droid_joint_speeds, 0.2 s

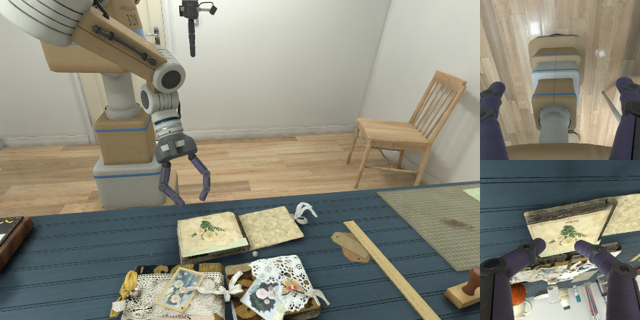R joints 50 80 -88 117 -60 -54 122, 261 -558 78, 24 -47 -85, 97 6 24, 33, tips 0 -25 146, 0 25 146. L joints 119 -16 -89 87 -84 28 -76, 282 -35 329, 0 0 -100, 0 -100 0, 126, tips 0 75 146, 0 -74 147. Torso joints 550. Camera 284 -1035 447, 16 85 -50, 99 -16 3

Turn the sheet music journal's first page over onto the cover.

[-0.09, -0.05, -0.05, -0.05, 0.18, -0.07, -0.08, 0.74, 0.000, 0.000, 0.000, 0.000, 0.000, 0.000, 0.00, 0.00, 0.00, 0.00, 0.00, 0.00, 0.01, 0.00, 0.000, 0.000, 0.000, 0.000, 0.000, 0.000, 0.000]
